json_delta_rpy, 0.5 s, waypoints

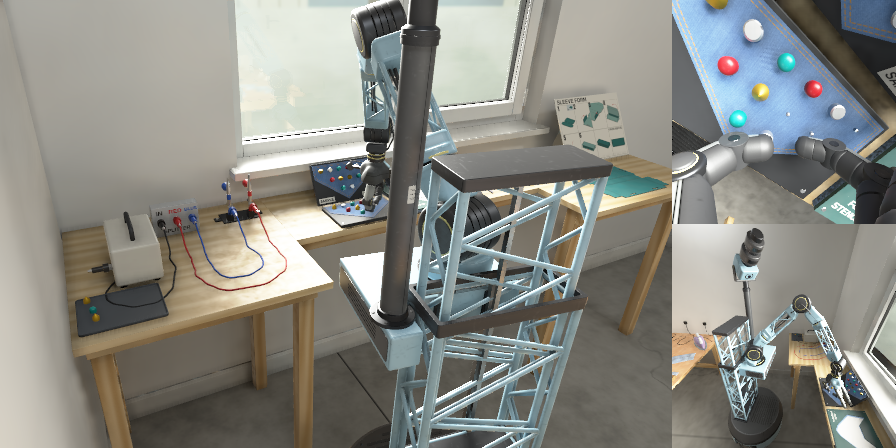R 687 -70 27, 5 -5 -100, 74 -66 7, 20, tips 0 -22 156, 30 124 158, 0 21 161, -30 124 158. Base. Camera -785 579 773, 84 -29 -46, -31 -95 3

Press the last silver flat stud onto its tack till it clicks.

{"arm": {"position": {"x": 2.2, "y": 0.0, "z": -2.7}, "rotation": {"roll": -0.2, "pitch": -0.2, "yaw": 0.0}, "thumb": {"thumb_x": 0.0, "thumb_y": -1.8, "thumb_z": 3.2}, "index": {"index_x": 0.0, "index_y": 0.2, "index_z": -0.1}, "middle": {"middle_x": 0.0, "middle_y": -1.0, "middle_z": -1.0}, "ring": {"ring_x": 0.0, "ring_y": 0.5, "ring_z": -0.5}}}
